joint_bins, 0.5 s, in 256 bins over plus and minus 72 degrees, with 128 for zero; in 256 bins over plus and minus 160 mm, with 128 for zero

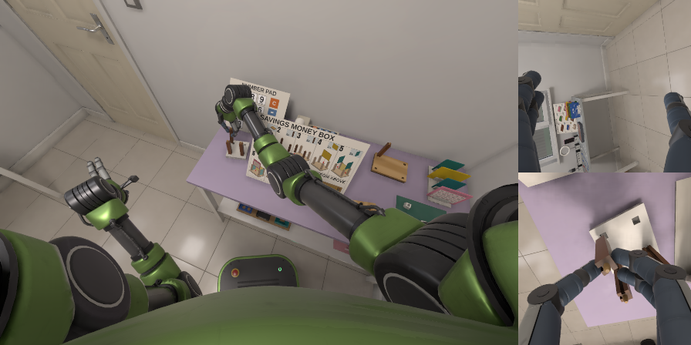R joints -23 45 55 22 -66 145, 707 88 119, 0 0 -100, -57 -82 0, 12, tips 0 -11 146, 12 16 148, -12 21 146. L joints 36 -7 135 0 -104 -1, 446 489 200, 72 53 -44, -36 -26 -90, 126, tips 0 75 145, 12 -74 147, -12 -74 147. Torso joints 578. Base. Head -4 61. Camera 99 -3 806, 49 -3 -87, -7 -100 0

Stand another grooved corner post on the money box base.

128 128 129 128 127 128 0 128 128 128 128 128 128 128 128 128 128 128 128 128 128 128 255 128 128 128 128 128 128 128 128 128 128 128 128 128 128 128
